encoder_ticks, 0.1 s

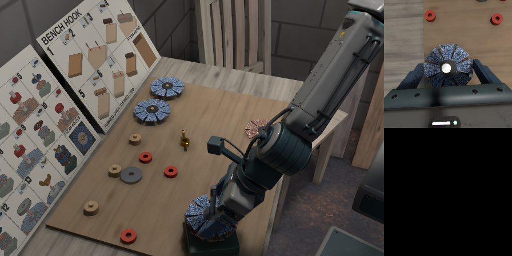R joints -52 34 16 104 -58 35 -89, 384 491 103, 47 16 -87, 33 -94 1, 99. Torso joints 529. Base. Camera 118 955 767, 43 -63 -65, -82 -57 1
1451,2433,2226,3232,1383,2448,1039,99,529,0,0,2048

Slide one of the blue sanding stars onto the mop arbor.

1454,2432,2227,3234,1381,2443,1034,110,529,0,0,2048
